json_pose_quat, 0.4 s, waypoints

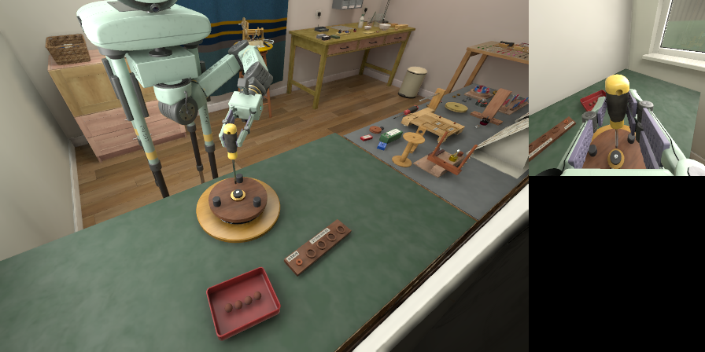R 639 18 273, 61 -73 -31, -77 -64 -1, 32. Base. Camera 1122 -218 619, -61 43 -67, 56 83 2
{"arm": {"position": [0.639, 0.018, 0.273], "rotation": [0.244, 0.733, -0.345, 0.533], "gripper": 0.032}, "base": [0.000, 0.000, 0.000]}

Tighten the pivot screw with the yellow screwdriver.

{"arm": {"position": [0.635, 0.024, 0.242], "rotation": [0.201, 0.757, -0.282, 0.554], "gripper": 0.000}}
